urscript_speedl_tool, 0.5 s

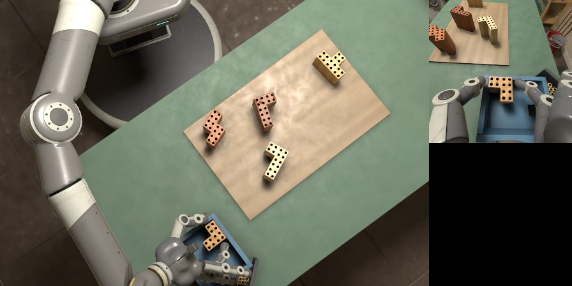R -20 1261 -46, 60 66 45, 60 0 -80, 62, tips 0 -44 176, 30 121 160, 0 41 178, -30 121 160. Base. Camera 1355, -1 99 14, 100 1 0

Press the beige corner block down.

speedl(in_tool([0.011, -0.012, -0.009, 0.00, 0.00, 0.00]), a=5)
rq_move(151)
set_thumb([0.000, 0.000, 0.000])
set_index([0.000, 0.000, 0.000])
set_middle([0.000, 0.000, 0.000])
set_ring([0.000, 0.001, -0.002])
set_base([0.000, 0.000, 0.000])
